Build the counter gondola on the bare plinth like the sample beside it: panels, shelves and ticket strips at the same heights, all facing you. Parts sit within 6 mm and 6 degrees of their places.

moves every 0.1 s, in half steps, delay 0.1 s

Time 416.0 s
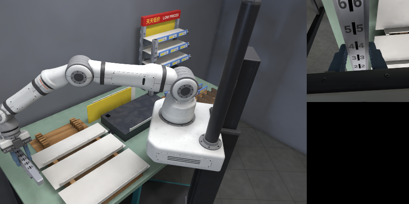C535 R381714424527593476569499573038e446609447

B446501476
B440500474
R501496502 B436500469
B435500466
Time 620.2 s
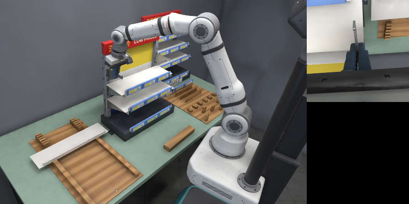C535 R463651513487598513431501428002e552567467

R496498508
R500498506
R501500508
R501500508
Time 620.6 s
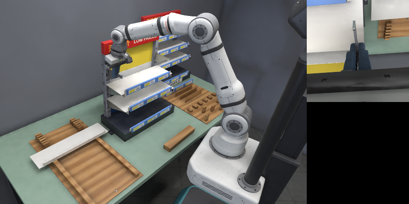C535 R463651514487598513431501428002e552567468

R502500506
R499498503
hold
R498498501
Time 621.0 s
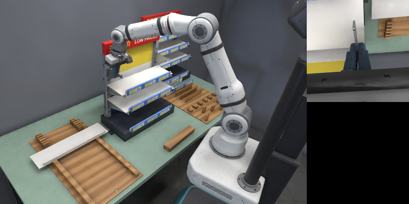C535 R463651515487598513431501428002e551567468

hold
hold
R495498504
R492500507
R492504507
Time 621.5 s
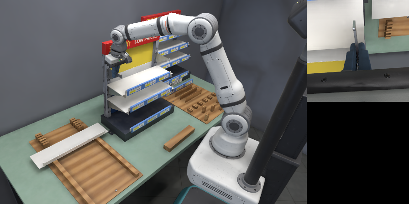C535 R462651515487598513430501428002e551568468

R495508504
R497512503
R500514500
R505510496
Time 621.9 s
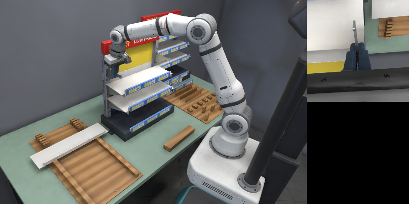C535 R462652515488598513430501428002e550568469

R510506492
R508502493
R505502496
hold
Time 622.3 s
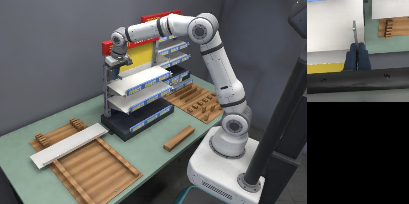C535 R463653515486598514430501428002e552567468

hold
R503502497499500498521
hold
hold
hold
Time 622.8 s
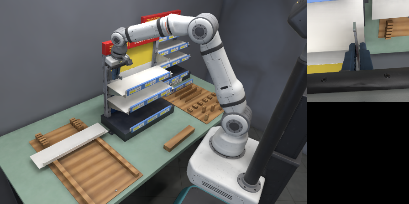C535 R463653514487598514431501428016e551567468

hold
hold
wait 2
R500490500
R500478500
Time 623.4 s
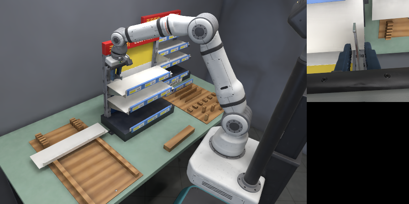C535 R463653514487598514430501428023e551567468

R499462498
R496454493500502500507
R485454482500506500500
R475462470500512500500
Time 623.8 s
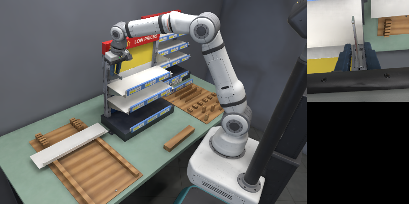C535 R462645513487598514429501429028e552566466

R461484454500524500500
R450510441500538500500
R441542433500552500500
R441570433500564500500
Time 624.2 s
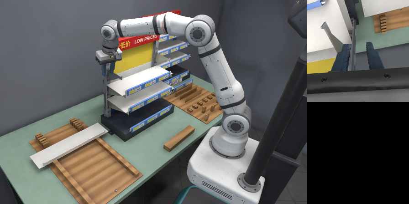C535 R453646502491598517414501449030e545570463

R445594438503572501500
R453608442503576501500
R459616448503576501500
R466622457503576501500
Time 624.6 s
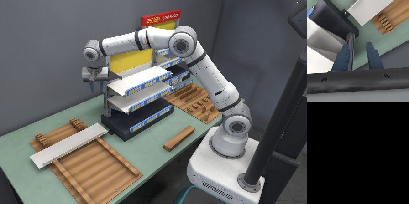C535 R443666490501598521400502497030e530582459

R473628458504576501500
R478630459504574501500
R478630461504570501500
R479628463504562501500
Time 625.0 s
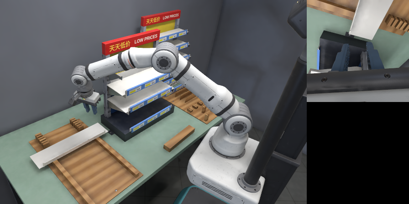C535 R438693482512597521412501547030e516599457

R478618467504548501500
R480604473502536499500
R483578480500522500500
R487552487500510500500
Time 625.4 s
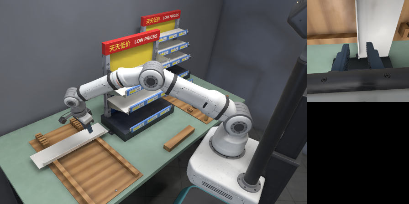C535 R434714476519596519428501569030e507617456

R494524494
R499508498501500502500
hold
hold
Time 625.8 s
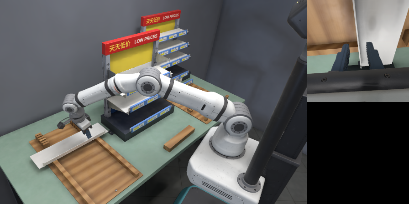C535 R433717476518597519429500570030e506619455

R500498500
hold
R499500498
R493508492497500503500
R484516484494500506500
R474528473489500510500
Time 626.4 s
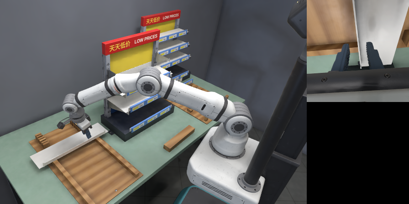C535 R432718475517597518429500570030e505620455

R464538464486500513500
R461542460486500513500
R464538464486500513500
R473528471489500510500
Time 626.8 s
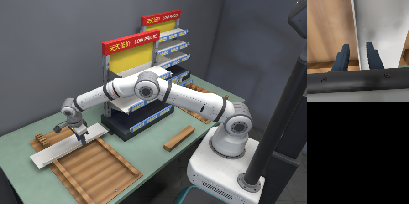C535 R425726468509599509429500570030e503627454

R483516480492500509470
R490508491
hold
R500500500
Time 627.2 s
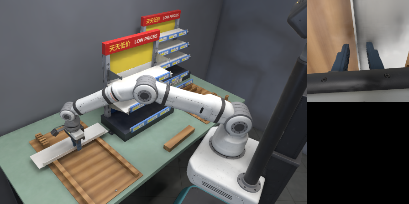C535 R422729464504600504429500570023e503629454

hold
hold
hold
hold
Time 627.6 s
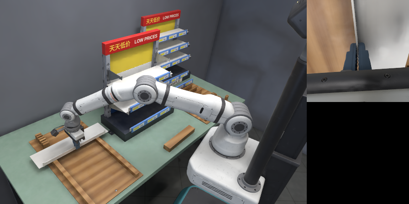C535 R422729464504600504429500570003e503629454

hold
R500494500
R500484500
R500464500
R501444497
R502416493
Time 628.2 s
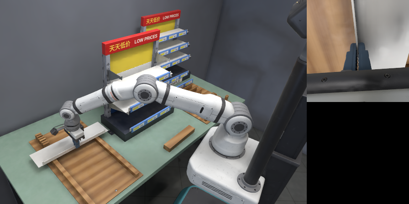C535 R422725464504600504429500570003e504625454

R504394488
R508374485
R513366481
R516362478
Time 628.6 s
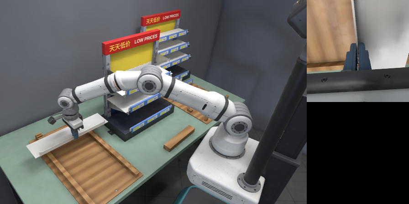C535 R423704462504600504429500570003e509611452

R520364478
R525364479
R528364482501500502500
R533364487
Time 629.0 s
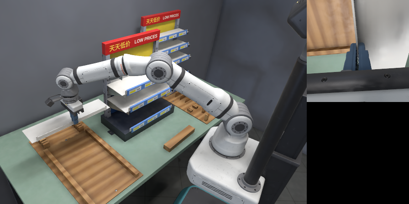C535 R427676458504600504429500570003e517596449

R540368493
R547372503
R554376511
R565382524
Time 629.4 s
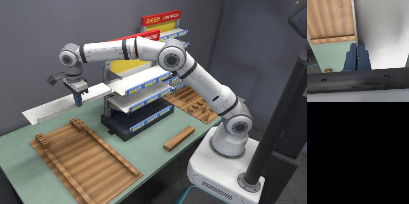C535 R435650457503600504429499570003e528582449

R575392536
R584408550
R593424561
R598442572503500501500
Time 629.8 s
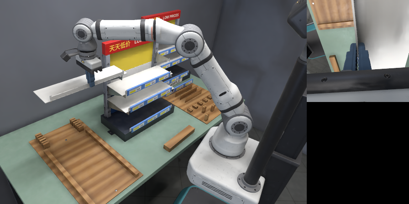C535 R450630464503600504429499570003e544569452

R603456579
R605472585
R604484589
R601496592
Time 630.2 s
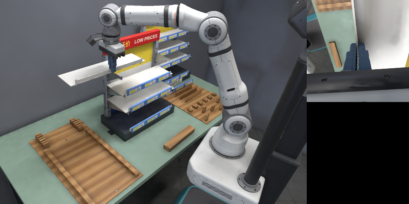C535 R471622480502600505429498570003e563559455

R602502594
R598510596
R593516599
R585522602
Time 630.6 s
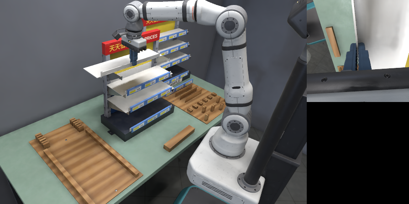C535 R492623499502600505429498570003e576555457

R576528605
R560536608
R541542609
R515546600
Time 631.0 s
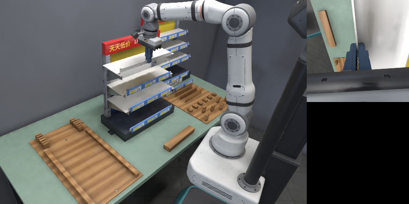C535 R506629520502600504429499570003e578555462

R495542586
R483534563
R482524540
R487510519
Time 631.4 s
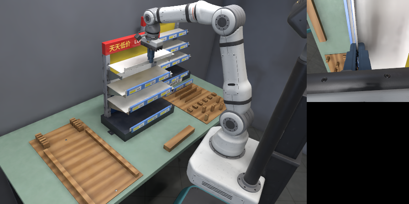C535 R506637536503600504429499570003e571559471

R496502506
hold
hold
R498500501
